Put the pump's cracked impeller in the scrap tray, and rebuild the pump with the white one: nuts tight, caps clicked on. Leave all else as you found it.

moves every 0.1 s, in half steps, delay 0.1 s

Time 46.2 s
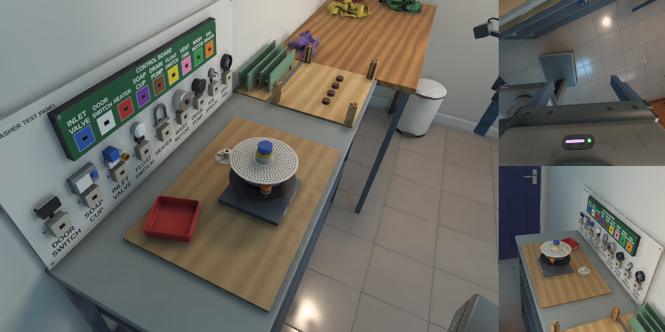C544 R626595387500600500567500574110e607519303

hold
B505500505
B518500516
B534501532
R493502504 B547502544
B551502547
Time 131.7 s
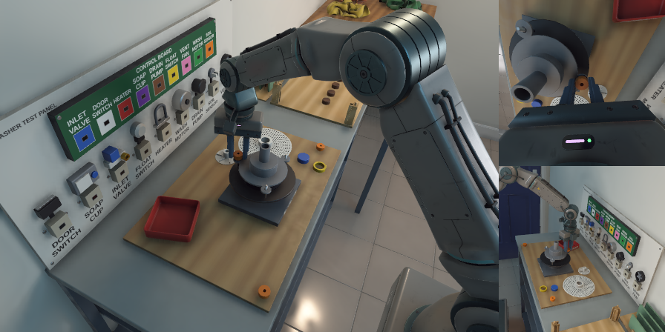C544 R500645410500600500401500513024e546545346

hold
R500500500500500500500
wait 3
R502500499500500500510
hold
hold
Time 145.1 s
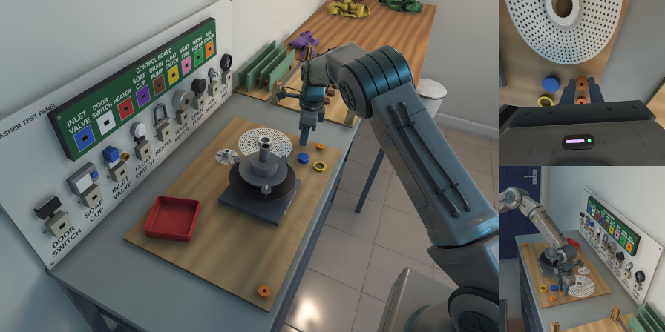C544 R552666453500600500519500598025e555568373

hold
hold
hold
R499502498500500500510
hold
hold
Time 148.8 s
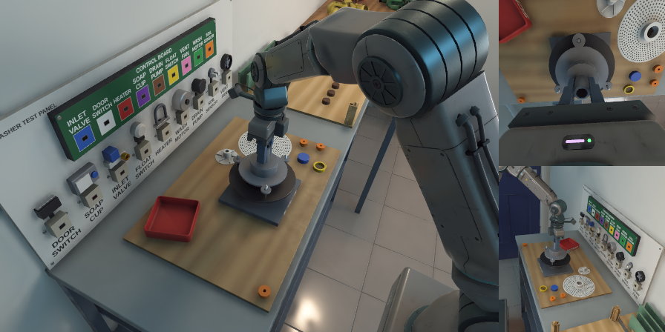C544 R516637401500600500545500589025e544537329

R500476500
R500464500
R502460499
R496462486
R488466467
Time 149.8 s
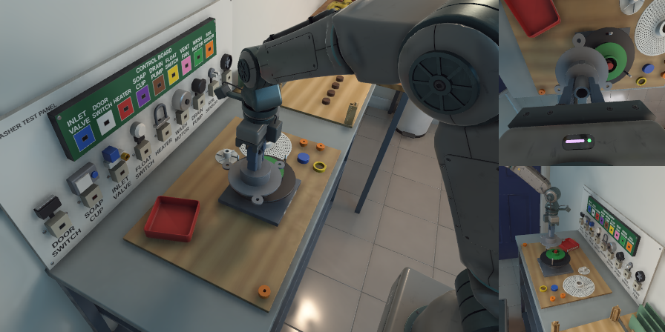C544 R509628382500600501545499589025e549529316

R467516405e510486457
R472536416
R476560434
R482582454
R486592468
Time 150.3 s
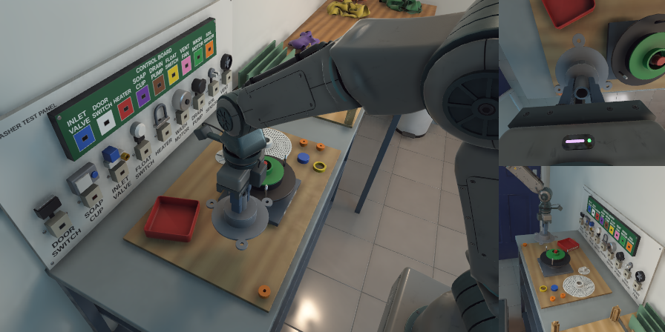C544 R502638361501600500545499589025e549527306

R493592478
R496586486
R497566492
R499540496
R502518499
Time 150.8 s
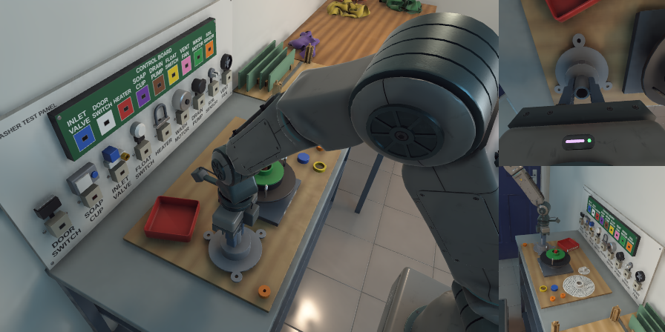C544 R500659356501600500545500589025e538535309

hold
hold
R500500500
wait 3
R500500500500500500516
hold
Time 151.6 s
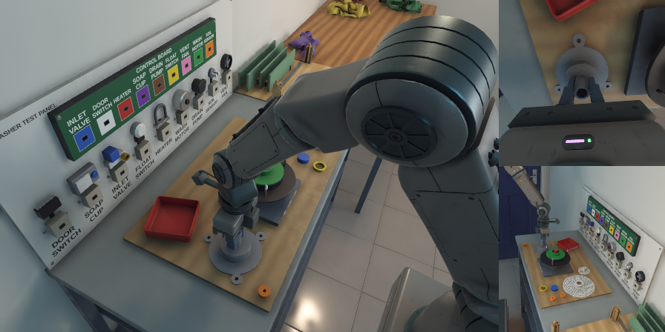C544 R500660356500600500545500589025e537536310

hold
hold
R501496502
R501482502
R498464501
R500448500
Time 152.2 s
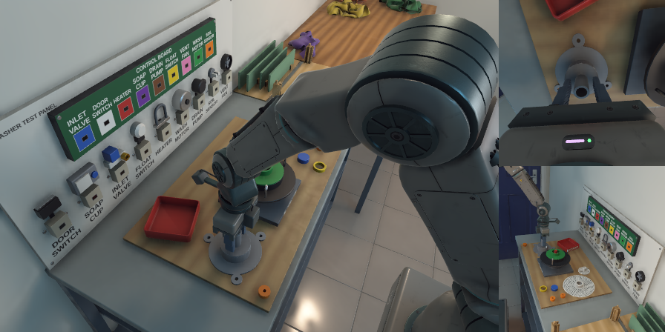C544 R500659356500600500545500589041e538535310

R502440503500500500505
R509444525
R518454550500500500506
R527466578
R534474597500500500505
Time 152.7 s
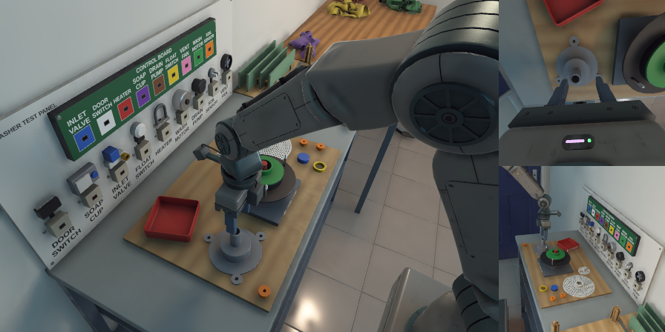C544 R502645361500600500545500589053e545530309

R537480605
R537480605500500500505
R537480605e494518549
R537484600e491522549
R530498583
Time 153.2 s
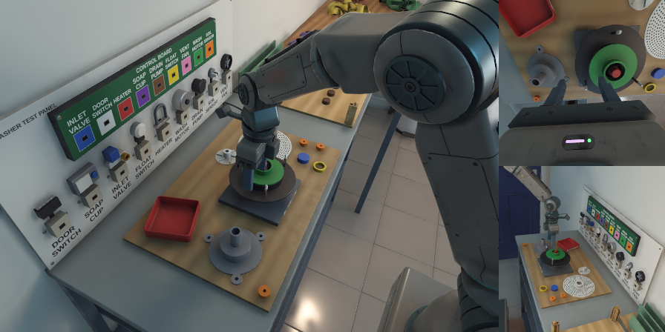C544 R511639388500600500545500589063e545533322

R523516561
R512538533
R503552512
R500538500
hold
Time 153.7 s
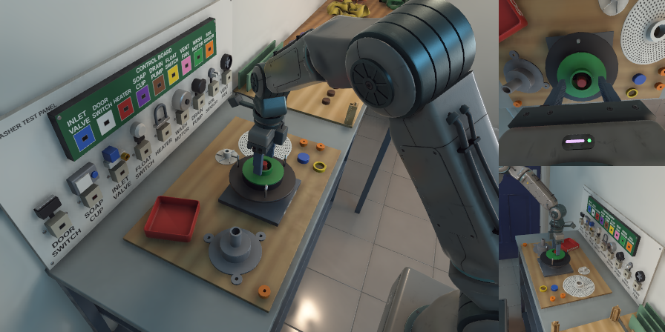C544 R516645401500600500545500589063e542539332

hold
hold
R498500501500500500460
R500500500500500500460
R500500500500500500460
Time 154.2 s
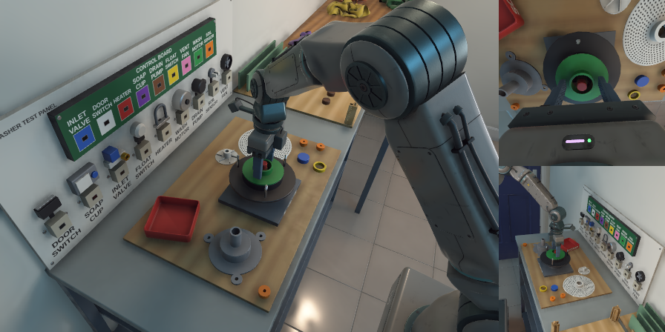C544 R516647401500600500545500589048e542540332

R500500500500500500490
R500498500500500500490
R500484500500500500490
R500466500
R500452500
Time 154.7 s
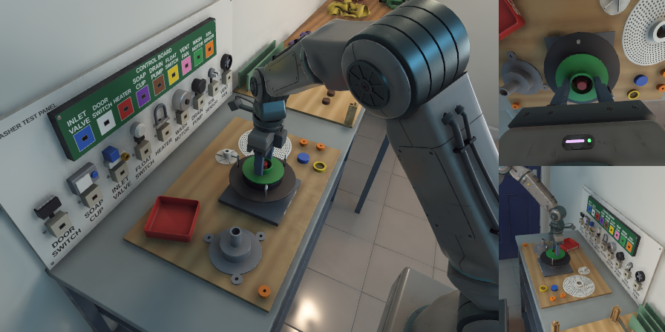C544 R516644401500600500545500589047e542539332

R497450499
R477458505
R451470513
R422488522
R402502528
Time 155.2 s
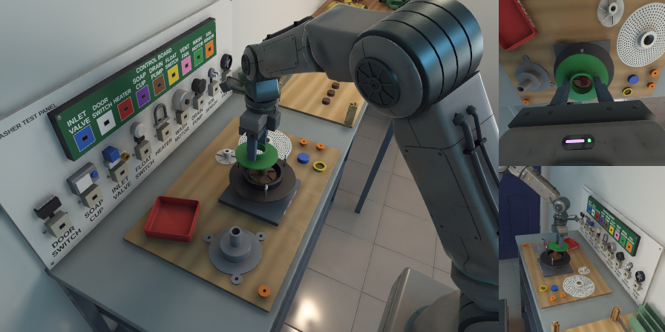C544 R510634403500600500545500589047e543538330

R394512531e439566530
R395518530
R412538526
R433560522
R452584514
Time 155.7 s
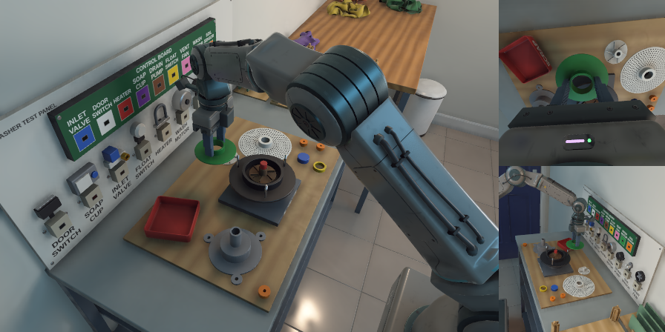C544 R484640411501600500545500589047e529554338

R466598510
R477602508
R484592505
R491564501
R497534499
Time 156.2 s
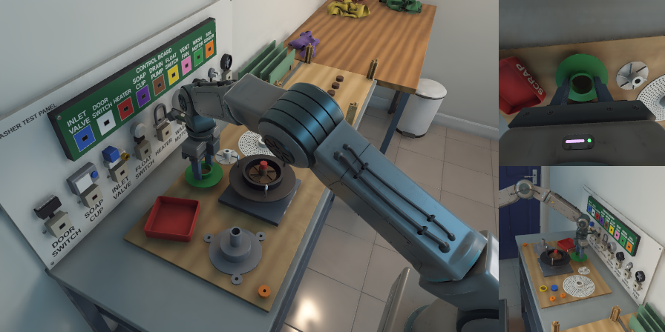C544 R477665413501600500545500589047e522571345

R501512502
hold
hold
hold
R502502499500500500516
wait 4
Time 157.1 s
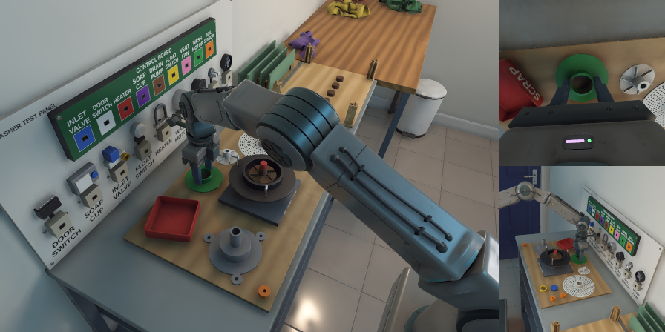C544 R477667413500600500545500589047e521573346

hold
hold
hold
R500488500
R500468500
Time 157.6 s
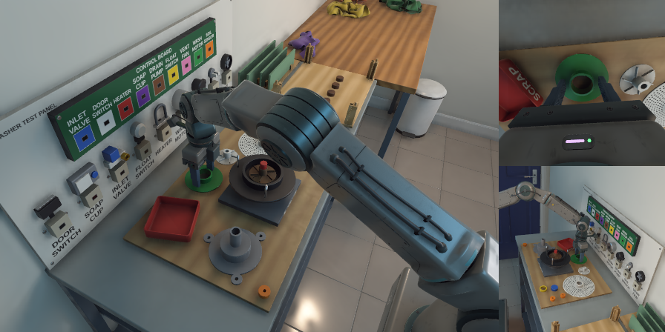C544 R477667413500600500545500589063e521573346

R509444496500500500493e507468486
R526428493e515448476
R546420487500500500485
R565416482
R577422479500500500493
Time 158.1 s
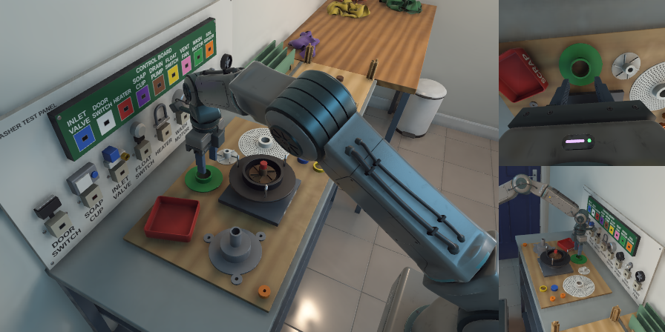C544 R482653412500600500545500589048e525562341

R586434475
R594452472499500498492
R603470471
R594490472
R576510477e531468482
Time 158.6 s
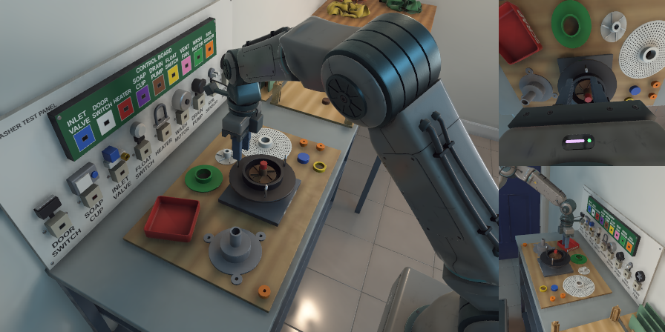C544 R505638405500600500545500589033e539542332

R548528486e512490492
R522542493e496506505
R506536498500500500500e491512508
R501518502e493508504
R500504500e497502502
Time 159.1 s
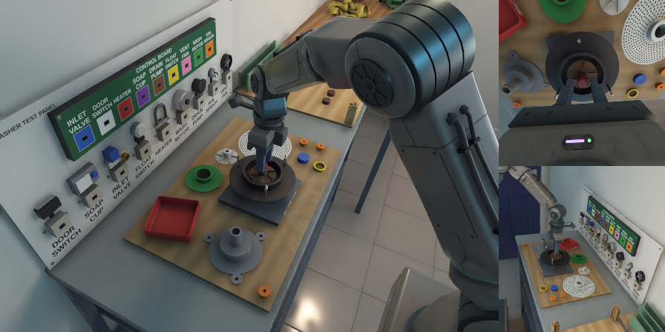C544 R516644401500600500545500589033e542539331

hold
hold
R498500501500500500497
R498500501
R498500501500500500470
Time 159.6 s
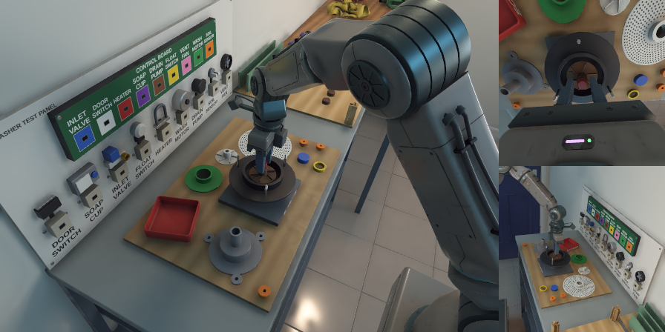C544 R516645401500600500545500589030e542539331

hold
hold
hold
R500494500
R500482500
R500466500
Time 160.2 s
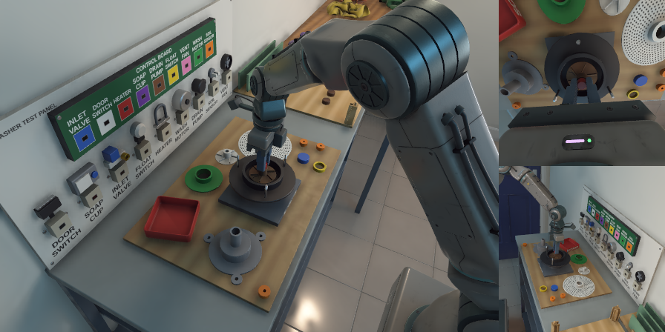C544 R516645401500600500545500589017e542539332

R502450499
R502456489
R508470468
R516492440
R521514415
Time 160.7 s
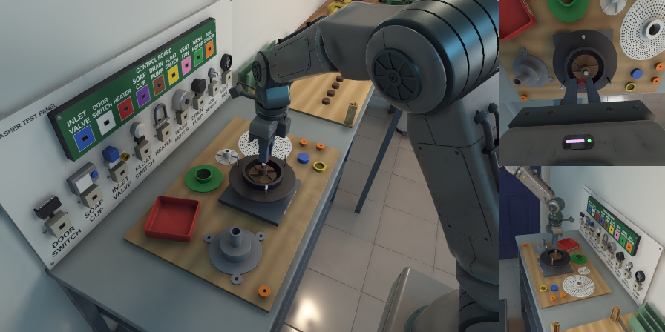C544 R517635397500600500545500589017e546534327

R523532404
R525546403
R524558408
R522566412
R521570415
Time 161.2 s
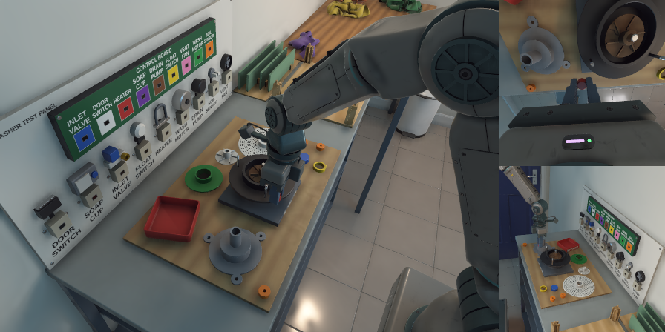C544 R523646373500600500545500589017e553527316

R519572416
R519574426
R516574440
R512562459
R505542482e475518514
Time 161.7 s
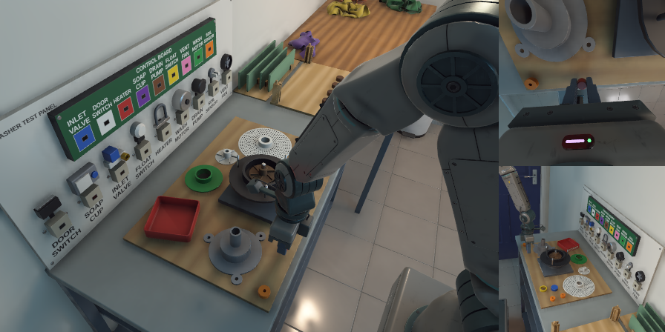C544 R528665353500600500545500589017e549529315

R502522496
hold
R500502500
hold
hold
R500500500
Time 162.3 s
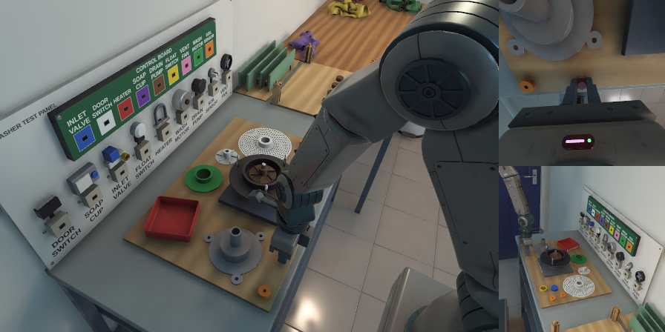C544 R528669352500600500545500589017e546532317

hold
hold
hold
R500500500500500500516
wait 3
R500492500
R500474500
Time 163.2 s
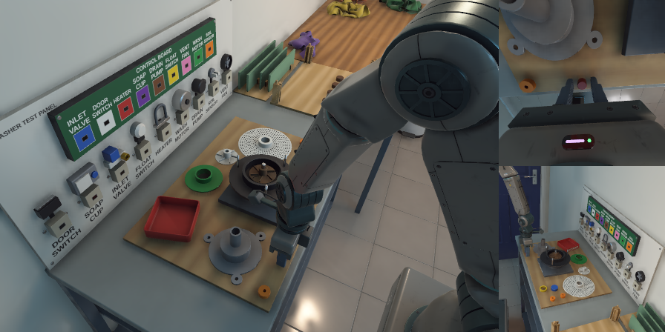C544 R528669352500600500545500589033e546532317

R498454508
R492440529
R487434549
R484434568
R482436579500500500503
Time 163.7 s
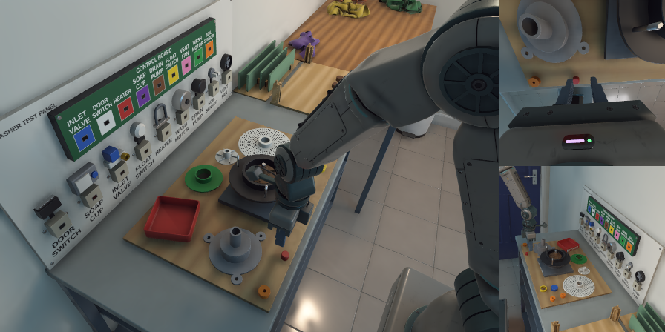C544 R526655359500600500545500590033e552527312

R481440584
R478444588
R478452591
R476462595
R475474597
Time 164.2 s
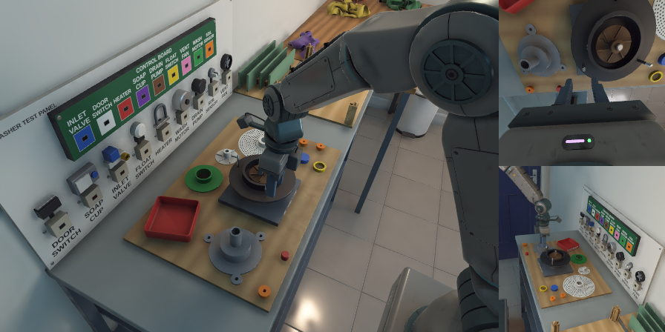C544 R521641382500600500545500589036e552528318

R476488592e461538547
R481508574
R488524551
R496538524
R499542506
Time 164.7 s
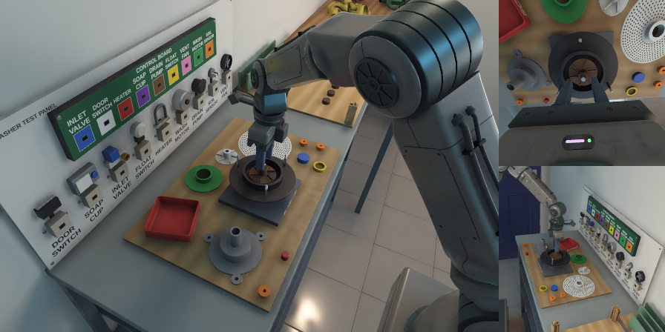C544 R516642401500600500545500589036e543537330

R499540498
R499528498
R500514500
R502504499
hold
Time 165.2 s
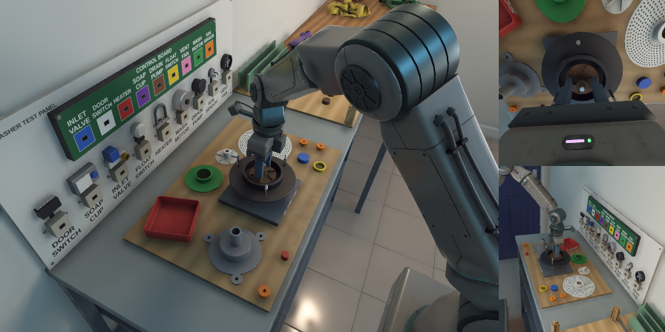C544 R516649401500600500545500589036e541541333

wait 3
R500500500500500500464
hold
hold
R500500500
R500494500
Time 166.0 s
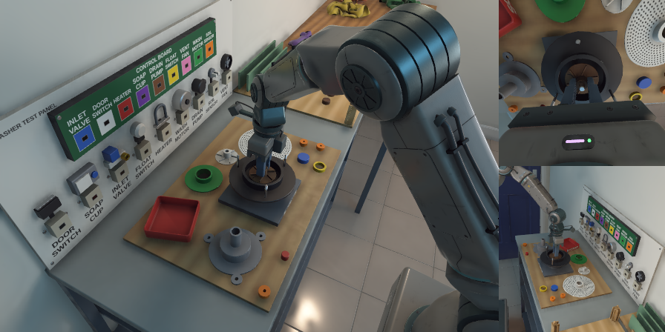C544 R516649401500600500545500589021e541541333

R500478500
R500462500
R500446500
R501440502
R501430502
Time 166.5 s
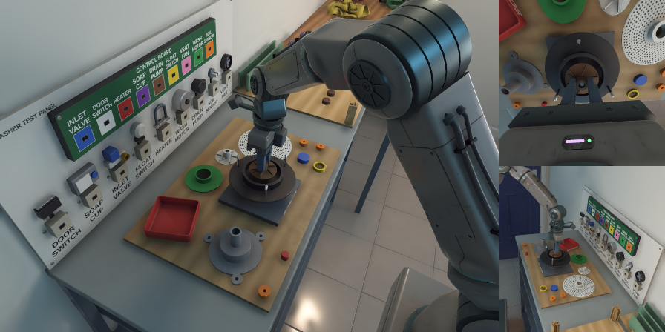C544 R516643401500600500545500589021e543539331

R495436496
R480458487
R457504478
R434524469
R420532461e454526485
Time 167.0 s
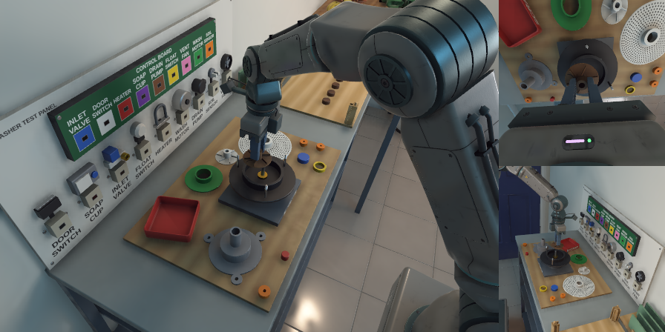C544 R510634399500600500545500589021e545536327

R412532457
R410534456
R412534457
R412534457
R411532458
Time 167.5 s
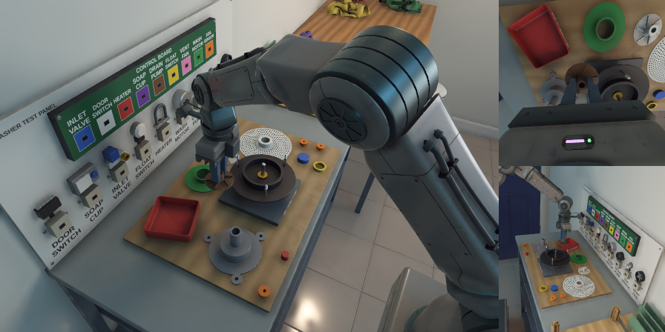C544 R487643388500600500545500589021e533543323

R411532458
R413534459
R420536461
R438540471
R462536482
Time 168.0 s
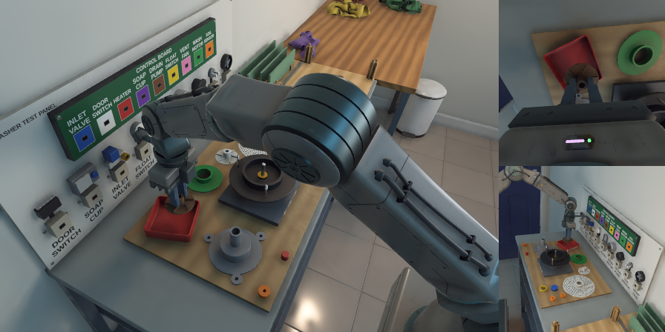C544 R465652377500600500545500589021e521554320

R483524492
R496510498
hold
hold
hold
R501518502e492512498
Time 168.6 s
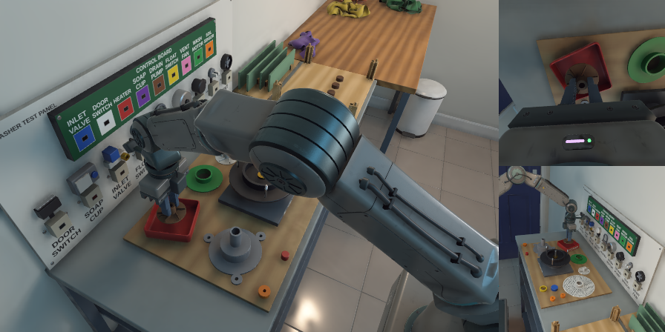C544 R461657375500600500545500589021e518558320

R501538502
R498548501
R498542501
R501526502
R500510500
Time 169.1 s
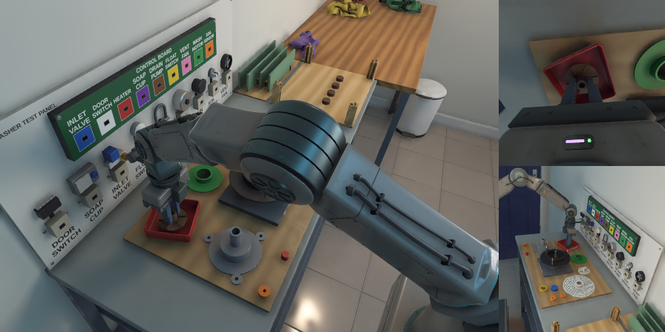C544 R461665376500600500545500589021e515563321

hold
hold
R500502500500500500516
hold
hold
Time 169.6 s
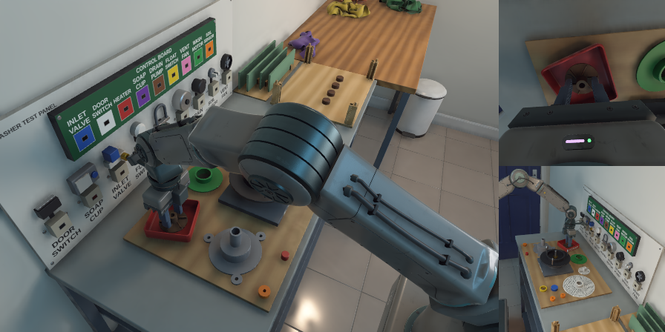C544 R461666376500600500545500589037e515564321

hold
R500486500
R500466500
R507454510
R515458531
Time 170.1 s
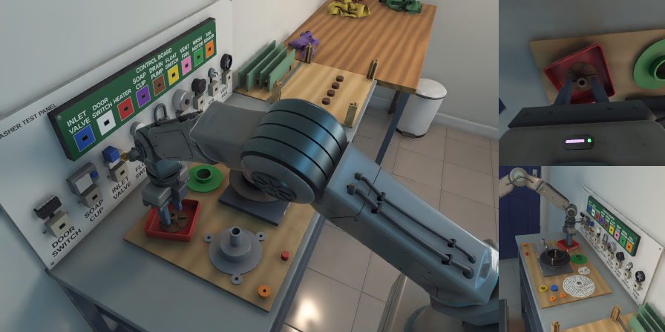C544 R461662376500600500545500589037e516562321

R528472558
R539486582
R547494594
R549500597e513518556
R549500597e513522556
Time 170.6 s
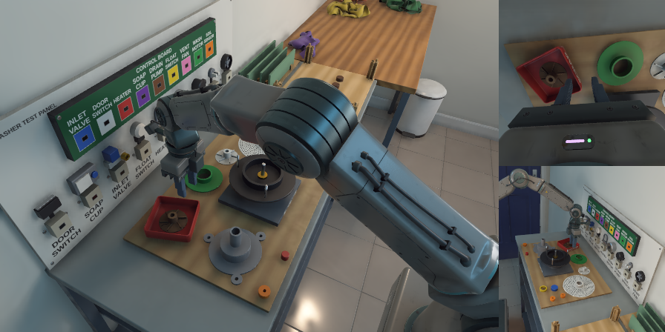C544 R471657394500600500545500589037e520561330

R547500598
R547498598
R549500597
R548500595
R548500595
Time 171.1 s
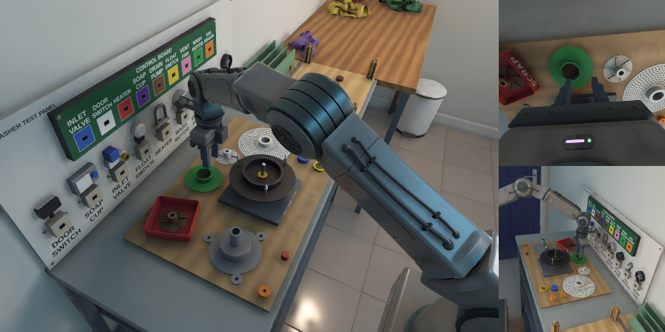C544 R483657420500600500545500589037e525568347

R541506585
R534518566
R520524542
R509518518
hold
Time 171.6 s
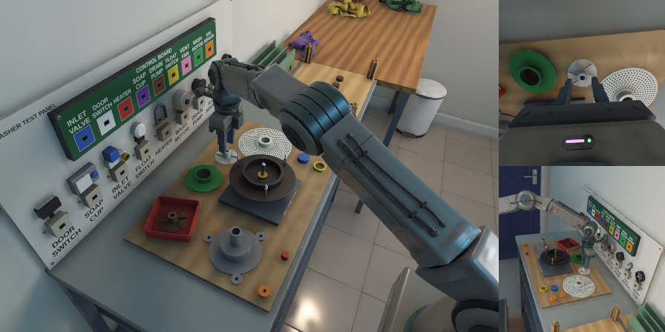C544 R492660437500600500545500589037e531579361

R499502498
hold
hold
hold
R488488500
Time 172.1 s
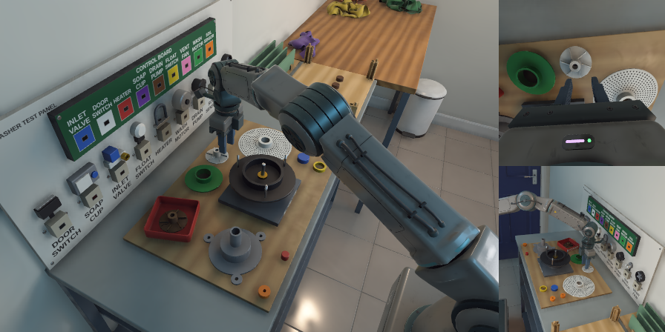C544 R492661437500600500545500589037e531580362

R478480503
R466498503
R462524503
R473542503
R491544501
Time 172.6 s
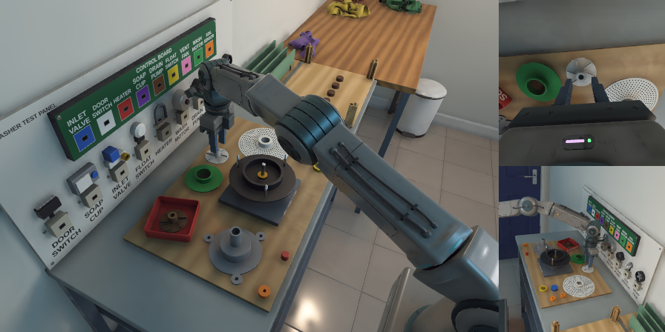C544 R485662438500600500545500590037e530587364

R500528500
hold
hold
R502500499500500500463
hold
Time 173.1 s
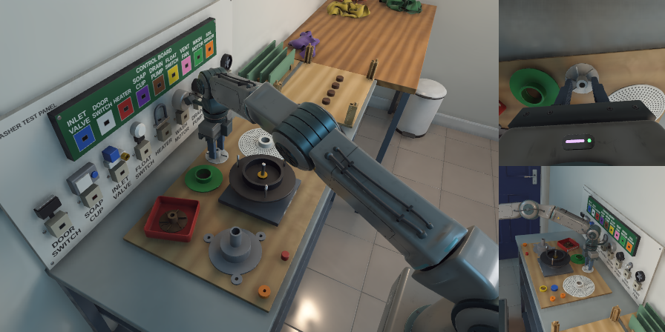C544 R484667438500600500545500589036e530591365

R500500500
hold
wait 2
R500492500
R502480499
R511456488
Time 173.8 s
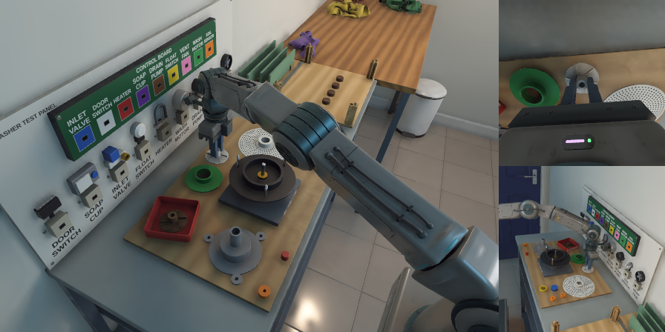C544 R484667438500600500545500589021e530591364

R523434473e497418462
R535418458e498394446
R544416450
R549418444
R553422439
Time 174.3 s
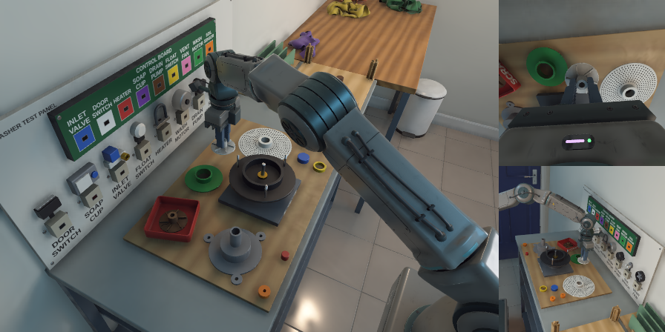C544 R491650430500600500545500589021e530569354

R559436433
R565452427
R569472422
R569486422
R559506433
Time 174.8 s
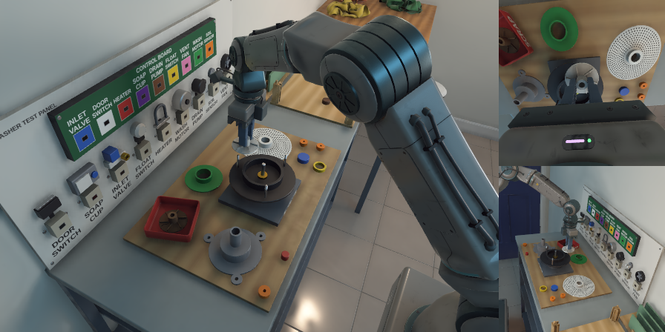C544 R507635412499600500545500589021e540544337

R545518452
R524522475
R507514493
R500508500
hold
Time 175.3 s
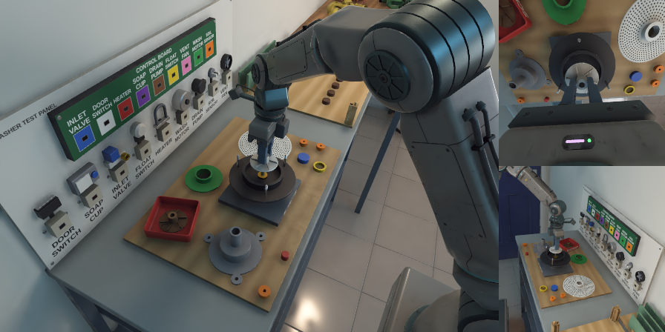C544 R517638401500600500545500589021e545536330

hold
hold
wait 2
R500504500e493506497
R500508500
R500512500
